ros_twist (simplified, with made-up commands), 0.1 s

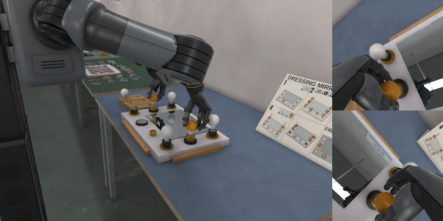R 506 -112 104, -40 -13 -91, 91 10 -41, 53, tips 17 12 124, 27 81 125, 6 82 124, -13 40 66. L 504 257 105, -41 -4 -91, -88 -24 41, 36, tips 16 -17 123, 26 -70 125, 6 -69 125, -13 -41 59. Base. Camera 19 -869 507, 41 84 -36, 90 -44 1

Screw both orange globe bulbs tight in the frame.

right_twist: {linear: {x: -0.005, y: 0.012, z: -0.004}, angular: {x: -0.03, y: -0.04, z: 1.93}}
right_gripper: {position: 0.054}
right_thumb: {thumb_x: 0.000, thumb_y: 0.000, thumb_z: 0.000}
right_index: {index_x: 0.000, index_y: 0.000, index_z: 0.000}
right_middle: {middle_x: 0.000, middle_y: 0.000, middle_z: 0.000}
right_ring: {ring_x: 0.000, ring_y: 0.000, ring_z: 0.000}
left_twist: {linear: {x: -0.004, y: 0.000, z: -0.009}, angular: {x: 0.02, y: 0.06, z: -1.93}}
left_gripper: {position: 0.021}
left_thumb: {thumb_x: 0.000, thumb_y: 0.000, thumb_z: 0.000}
left_index: {index_x: 0.000, index_y: 0.000, index_z: 0.000}
left_middle: {middle_x: 0.000, middle_y: 0.000, middle_z: 0.000}
left_ring: {ring_x: 0.000, ring_y: 0.000, ring_z: 0.000}
cmd_vel: {linear: {x: 0.000, y: 0.000}, angular: {z: 0.00}}
